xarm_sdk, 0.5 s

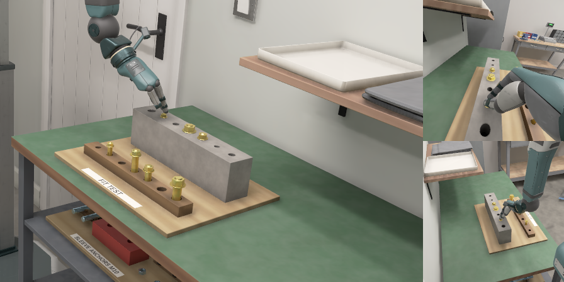R 591 185 134, 19 50 -84, 94 -33 2, 0, tips 18 37 124, 16 53 126, 7 44 70. Base. Camera 1711 -802 657, -64 67 -37, 69 72 11
arm.set_servo_cartesian([590.9, 184.8, 134.4, 178.9, -32.5, 71.2])
arm.set_gripper_position(0)
arm.move_thumb(18.1, 36.9, 124.3)
arm.move_index(16.5, 53.4, 126.0)
arm.move_middle(6.5, 43.8, 70.5)
base.move(0.0, 0.0, 0.0)

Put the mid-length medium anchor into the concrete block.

arm.set_servo_cartesian([641.2, 99.8, 157.8, 179.6, -27.4, 65.5])
arm.set_gripper_position(187)
arm.move_thumb(15.3, 21.4, 124.5)
arm.move_index(14.7, 71.8, 124.9)
arm.move_middle(6.5, 43.8, 73.5)
base.move(0.1, 0.0, 0.0)
